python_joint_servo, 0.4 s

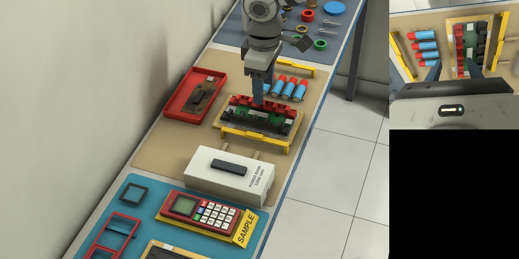R joints 0 29 95 0 57 4, 613 -3 59, -1 1 -100, 9 100 0, 59. Torso joints 353. Camera 387 948 896, 28 -66 -70, -95 -32 -7
arm.servo_j([0.007, 0.500, 1.653, 0.006, 0.995, 0.076])
arm.gripper.move(0.059)
torso.move(0.353)

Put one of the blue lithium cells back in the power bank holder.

arm.servo_j([0.127, 0.547, 1.623, 0.005, 0.979, -0.043])
arm.gripper.move(0.076)
